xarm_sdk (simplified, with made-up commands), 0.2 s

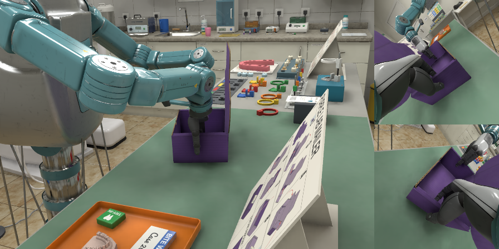R 454 -106 881, 0 -21 -98, 8 98 -20, 24, tips 15 19 124, 16 72 125, 6 44 71. L 463 112 902, 0 -21 -98, 0 98 -21, 0, tips 16 -36 123, 17 -53 125, 7 -45 63. Base. Camera 468 -1057 1300, -4 94 -34, 100 3 -5
right.set_servo_cartesian([454.0, -105.6, 880.8, -168.2, 0.6, 175.7])
right.set_gripper_position(217)
right.move_thumb(15.3, 18.6, 124.1)
right.move_index(16.2, 72.4, 125.1)
right.move_middle(6.1, 43.8, 71.0)
left.set_servo_cartesian([462.8, 112.5, 902.0, -167.8, -0.1, 179.8])
left.set_gripper_position(0)
left.move_thumb(15.6, -35.7, 123.0)
left.move_index(16.6, -53.5, 124.7)
left.move_middle(6.6, -44.8, 62.9)
base.move(0.0, 0.0, 0.0)

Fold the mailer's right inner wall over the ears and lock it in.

right.set_servo_cartesian([453.9, -104.7, 905.6, -171.3, 0.2, 175.7])
right.set_gripper_position(214)
right.move_thumb(15.2, 19.1, 124.5)
right.move_index(15.2, 73.3, 125.1)
right.move_middle(6.1, 43.8, 78.0)
left.set_servo_cartesian([461.9, 114.0, 896.0, -168.1, -0.3, 179.8])
left.move_thumb(18.7, -61.7, 111.5)
left.move_index(22.5, -24.5, 107.9)
left.move_middle(6.6, -44.7, 63.5)
base.move(0.1, 0.2, 0.0)
